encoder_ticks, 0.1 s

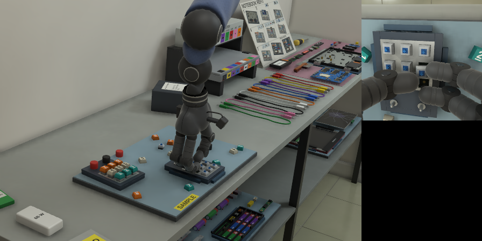R joints 105 -1 -118 107 -68 8 109, 593 126 48, 0 -16 -99, 6 99 -16, 3, tips 0 -15 159, 15 14 162, -15 8 158. Torso joints 684. Base. Camera 38 1236 654, 44 -82 -37, -86 -50 7
3238,2035,711,3264,1270,2143,3283,3,0,-15,159,15,14,162,-15,8,158,684,0,0,2048

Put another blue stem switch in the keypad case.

3234,2044,713,3268,1279,2135,3286,0,0,-11,156,15,8,158,-15,8,158,684,0,0,2048
